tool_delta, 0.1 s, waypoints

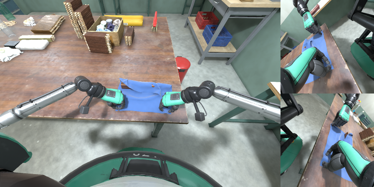R 132 510 231, 0 100 -1, -98 0 21, 13, tips 15 27 125, 15 67 126, 6 43 74, -10 40 66, -22 39 59. L -117 512 247, 1 100 0, -100 1 -5, 0, tips 16 -39 122, 17 -55 123, 7 -44 71, -10 -41 63, -21 -40 56. Base. Head 4 52. Camera 526, 0 83 55, 100 1 0

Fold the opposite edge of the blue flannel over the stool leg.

R500505501499500500492t500505500i500494500m500500499r500500500l500500500 L500496501500500499500t501492497i501507497m500500497r500500497l500500498 B500500500 E500499
